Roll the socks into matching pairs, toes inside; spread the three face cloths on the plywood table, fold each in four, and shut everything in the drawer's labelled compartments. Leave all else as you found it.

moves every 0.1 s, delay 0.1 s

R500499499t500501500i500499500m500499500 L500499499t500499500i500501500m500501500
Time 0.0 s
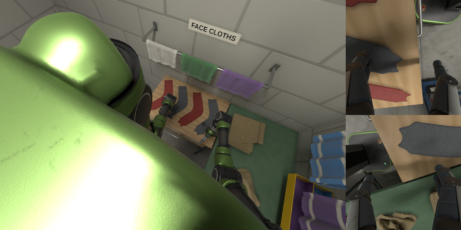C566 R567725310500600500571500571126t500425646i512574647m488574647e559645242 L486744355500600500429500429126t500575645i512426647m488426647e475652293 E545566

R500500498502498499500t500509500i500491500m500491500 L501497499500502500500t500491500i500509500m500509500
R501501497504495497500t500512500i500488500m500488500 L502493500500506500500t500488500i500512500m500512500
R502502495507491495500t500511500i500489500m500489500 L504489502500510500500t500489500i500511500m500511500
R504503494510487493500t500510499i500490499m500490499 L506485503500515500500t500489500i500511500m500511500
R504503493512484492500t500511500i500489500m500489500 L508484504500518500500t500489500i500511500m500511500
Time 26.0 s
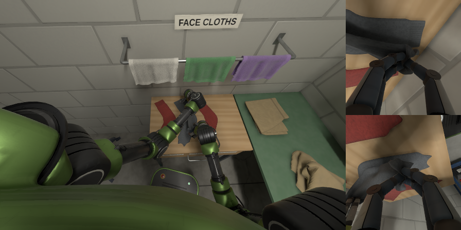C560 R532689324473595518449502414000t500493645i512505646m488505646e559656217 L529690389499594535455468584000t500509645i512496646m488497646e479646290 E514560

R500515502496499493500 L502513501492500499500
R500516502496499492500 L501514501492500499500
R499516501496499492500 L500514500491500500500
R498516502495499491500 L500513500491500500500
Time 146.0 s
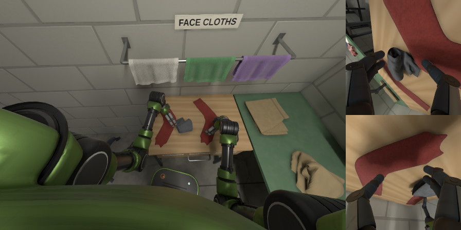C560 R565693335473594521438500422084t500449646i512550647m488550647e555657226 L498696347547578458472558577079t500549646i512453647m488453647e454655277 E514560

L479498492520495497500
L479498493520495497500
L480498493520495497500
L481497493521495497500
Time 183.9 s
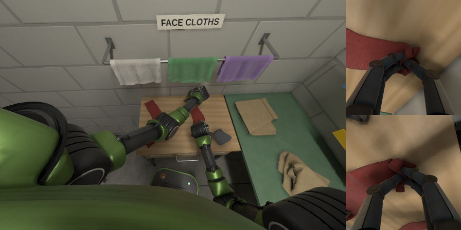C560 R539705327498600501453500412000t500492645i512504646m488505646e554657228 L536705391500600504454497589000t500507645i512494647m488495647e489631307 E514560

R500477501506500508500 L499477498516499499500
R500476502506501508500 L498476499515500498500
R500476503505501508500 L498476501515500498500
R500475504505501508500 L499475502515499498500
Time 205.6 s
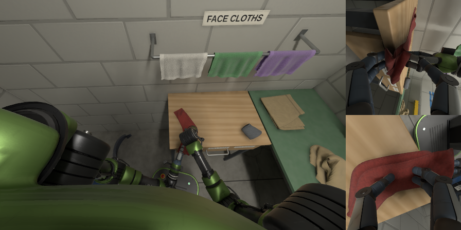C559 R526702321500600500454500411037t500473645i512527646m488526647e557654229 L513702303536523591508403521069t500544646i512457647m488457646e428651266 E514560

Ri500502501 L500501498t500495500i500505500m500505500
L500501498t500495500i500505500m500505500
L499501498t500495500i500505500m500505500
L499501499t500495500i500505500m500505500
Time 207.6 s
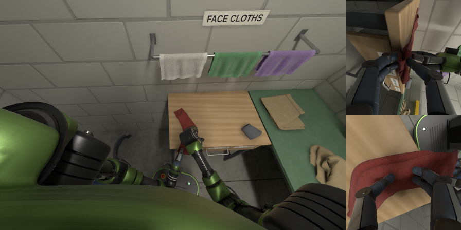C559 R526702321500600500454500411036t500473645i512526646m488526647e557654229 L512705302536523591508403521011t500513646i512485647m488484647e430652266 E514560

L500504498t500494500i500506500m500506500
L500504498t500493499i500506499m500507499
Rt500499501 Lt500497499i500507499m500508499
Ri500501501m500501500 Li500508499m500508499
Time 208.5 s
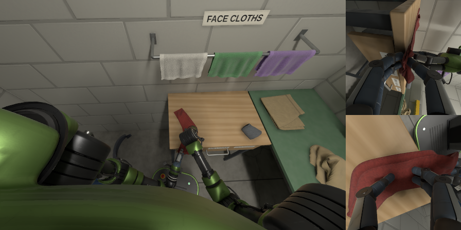C559 R526702322500600500454500411036t500473646i512526647m488526647e557654229 L512707301536523591508403521006t500515648i512493649m488491649e431652266 E514560

Rt500500499 Lt500473487i500518490m500520490
Rt500500499i500502500 Lt500466481i500524487m500525487
Lt500467481i500523487m500525486
hold
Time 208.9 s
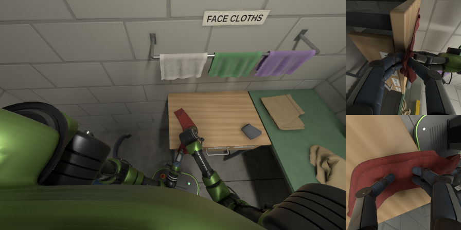C559 R526702321500600500454500411036t500473645i512526647m488526647e557654229 L512707301536523591508403521003t500514647i512494648m488493648e432652266 E514560

Rt500500501m500502500 Lm500524487
hold
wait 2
R501498500500500501500t500498500i500504500m500503500
R502495501500500503500t500497500i500505501 L500500500499500500500
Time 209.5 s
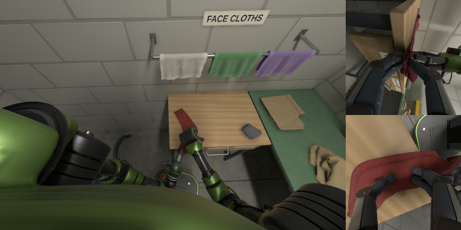C559 R526702322500600500454500411036t500473646i512526646m488526646e557654229 L512707301536522591508403521003t500514647i512494647m488493648e431652266 E514560

R506490502500500506500m500503501 L499498500498501501500
R510485503500500508500i500502501m500501501 L499497500496501502500
R516481502501499509500i500499500m500499500 L499494500492501503500
R521479501502499509500 L500491500488500505500
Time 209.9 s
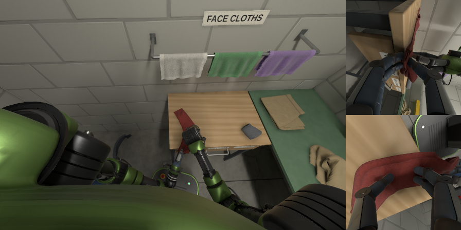C559 R528700322494600500454497411042t500471646i512530647m488530647e557654228 L512706301536524590509403523003t500513647i512494647m488493648e430652266 E514560

R528479499504498509500t500501499i500498499 L500486500484501507500
R532480498505498509500t500501500 L501482500482501508500
R531483496506498507500 L501481501480501508500
R526488494508499504500 L501481502480501508500
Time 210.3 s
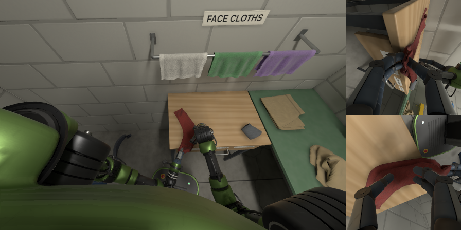C559 R536693322484599503456495410040t500471645i512528647m488528647e558653223 L512703301534541585516409538002t500513647i512494647m488493648e421650269 E514560

R520492492509499500500 L502483503480501508500t500468482
R517495489510500498500 L502484505480502508500
R515496486510500497500 L503485506480502508500
R513496484510500497500 L504485507479501508500
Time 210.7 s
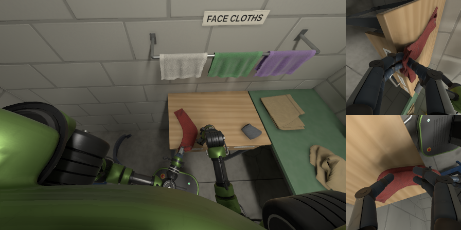C559 R543690321480598510457501410040t500471646i512528646m488528647e557652214 L513698302530561574524420556002t500513646i512494647m488493648e412647267 E514560

R510497483510499497500 L504486508480501509500
R508499483510499497500 L505488509480501509500
R505500484510500497500 L505489509480501508500m500525486
R502500485509500497500 L505490509480501508500
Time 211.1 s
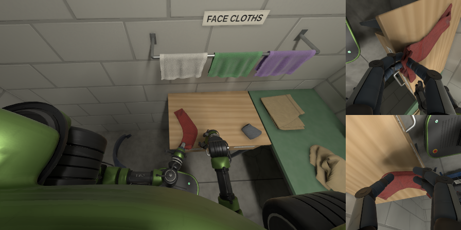C559 R547689316484596523458514411040t500471646i512528646m488528647e558648202 L514694305522581554532441574002t500512646i512493648m488492648e410646260 E514560

R500500486508500497500 L505492510480501508500
R498500486507500496500 L505493510479501509500
R497501487507500496500 L505493511479501509500
R496502487507500496500 L506493511479501509500
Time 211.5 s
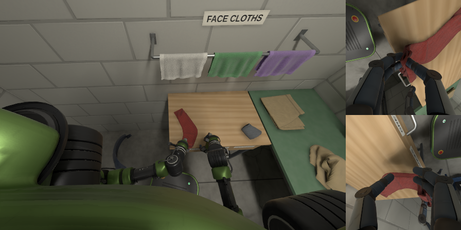C559 R548689311488594532458525413040t500471646i512528646m488528647e562644193 L515692308514593533538464585002t500511646i512493648m488491649e417648253 E514560

R495502487507500497500 L506494511480501509500t500470483
R495502488508500497500 L506495512480501509500
R494502489508500496500 L506496512480501509500
R493502490507499496500 L506498512479501509500
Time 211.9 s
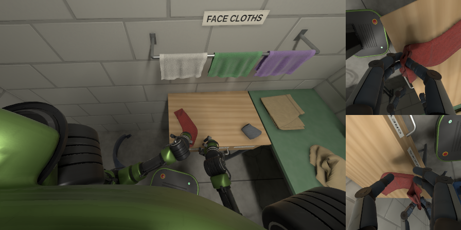C559 R546689307492591540459533415040t500471646i512528646m488528647e569640188 L517690311505599510541489591002t500511646i512492648m488491649e431652253 E514560

R492503491506500495500 L506499512479501510500
R491502493506500495500 L505500512479501510500
R489503493505501495500 L505501513480500510500
R486503494505501495500 L505502513480500509500
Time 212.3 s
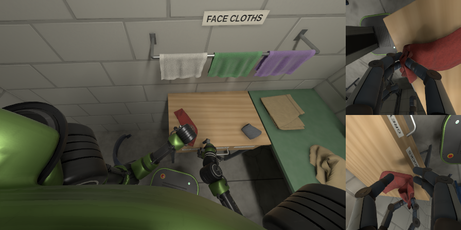C559 R544690304496588547462542418040t500471646i512528646m488528647e579638188 L518690315494599486541515590002t500510645i512492648m488490649e446654260 E514560

R483504494505502494500 L506503513480500509500i500526486
R481504494506502494500 L506504513479500509500
R479505495505502494500 L506505513479500509500
R477505496505502495500 L505505514480500510500t500472484
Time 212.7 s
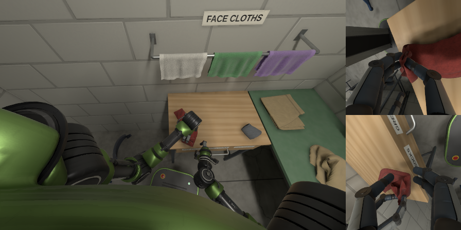C559 R539691302503585552463549421040t500471646i512528646m488528647e589639197 L520691319483592464538540583002t500510645i512491649m488490649e458653270 E514560

R476506496505502494500 L505506514480500509500
R474507497505502493500 L505507513480500509500
R470508499505502491500 L505509513480500509500
R467509501504503490500 L505511513480500509500
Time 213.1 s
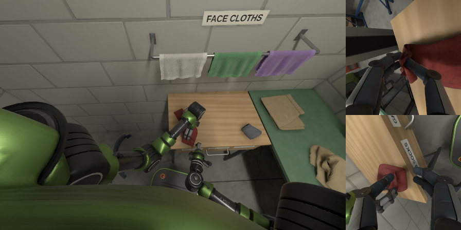C559 R533693301509582557465556425040t500471646i512528646m488528647e591643210 L521692322475580446534560573002t500509645i512491649m488490649e469649282 E514560

R465510503504503490500 L505513513481500509500
R466510504503503491500 L505514512483500508500
R471509504503503492500 L504512509487500506500
R477507503502502494500 L502509506490500504500
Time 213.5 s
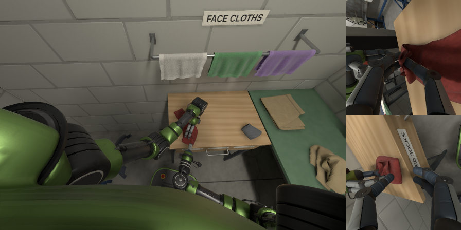C559 R523696302519577561469563429040t500471646i512528646m488528647e582649222 L523696326467562429526578556001t500509644i512491649m488489649e479641295 E514560

R485504502 L501506503494500503500
hold
hold
hold
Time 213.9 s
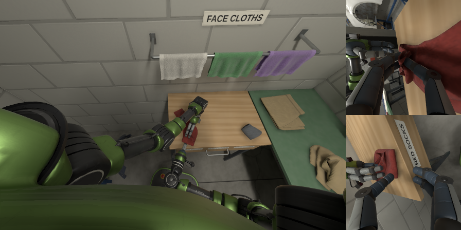C559 R516698303526574562472567431040t500471646i512528646m488528647e575651226 L524699328464552422522586547001t500508644i512491649m488489649e484636301 E514560

hold
R502499503t500502500i500499500m500498500 L499499500
R505499508499501500500t500505500i500495500m500495500 L500499501
R508500514498502501500t500505500 L500499502
